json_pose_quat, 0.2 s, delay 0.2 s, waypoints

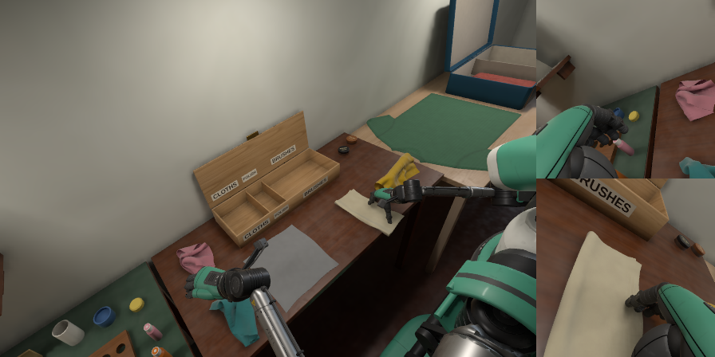R 473 -147 815, 1 0 -100, 96 -29 1, 96, tips 15 -11 123, 21 103 125, 3 106 125, -13 105 122, -28 103 102. L 522 539 1028, 22 12 -97, -85 -46 -25, 79, tips 15 1 125, 21 -94 126, 3 -94 125, -13 -94 122, -28 -96 107. Base. Camera 98 566 1692, 65 -40 -65, -62 -77 -15
{"right": {"position": [0.473, -0.147, 0.815], "rotation": [0.003, 0.804, 0.594, 0.006], "gripper": 0.096, "thumb": [0.015, -0.011, 0.123], "index": [0.021, 0.103, 0.125], "middle": [0.003, 0.106, 0.125], "ring": [-0.013, 0.105, 0.122], "little": [-0.028, 0.103, 0.102]}, "left": {"position": [0.522, 0.539, 1.028], "rotation": [0.110, -0.851, 0.510, -0.065], "gripper": 0.079, "thumb": [0.015, 0.001, 0.125], "index": [0.021, -0.094, 0.126], "middle": [0.003, -0.094, 0.125], "ring": [-0.013, -0.094, 0.122], "little": [-0.028, -0.096, 0.107]}, "base": [0.000, 0.000, 0.000]}

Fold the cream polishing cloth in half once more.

{"right": {"position": [0.462, -0.145, 0.820], "rotation": [-0.002, 0.804, 0.594, 0.004], "thumb": [0.015, -0.011, 0.124], "index": [0.021, 0.104, 0.125], "middle": [0.003, 0.102, 0.126]}, "left": {"position": [0.522, 0.538, 1.028], "rotation": [0.111, -0.850, 0.512, -0.064], "index": [0.021, -0.094, 0.125], "middle": [0.004, -0.094, 0.125], "ring": [-0.013, -0.095, 0.122]}}
